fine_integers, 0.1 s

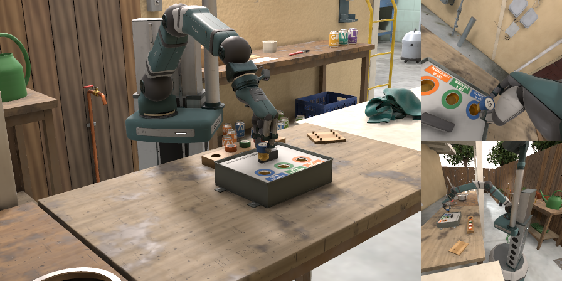R 617 440 128, 0 -2 -100, 78 62 -1, 18, tips 15 23 124, 15 67 125, 6 45 63. Base. Camera 1771 571 511, -93 -21 -30, -21 98 -3
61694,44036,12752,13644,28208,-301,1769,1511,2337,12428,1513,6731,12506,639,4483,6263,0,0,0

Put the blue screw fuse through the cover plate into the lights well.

61848,44212,11334,13623,28164,-157,231,1596,3267,12257,1635,5790,12292,641,4489,6261,-2,0,3
